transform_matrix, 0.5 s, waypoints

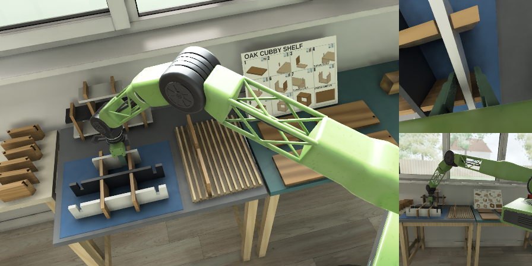R 1076 112 41, 0 0 -100, 72 -70 0, 36. Base. Camera 340 558 1099, 39 -51 -76, -84 -54 -7
matrix: 0.696 0.718 -0.003 1.076 0.718 -0.696 0.002 0.112 -0.001 -0.004 -1.000 0.041; gripper: 0.036
base: 0.000 0.000 0.000

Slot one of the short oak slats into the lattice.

matrix: 0.732 0.681 -0.001 1.070 0.681 -0.732 0.002 0.105 0.001 -0.002 -1.000 0.119
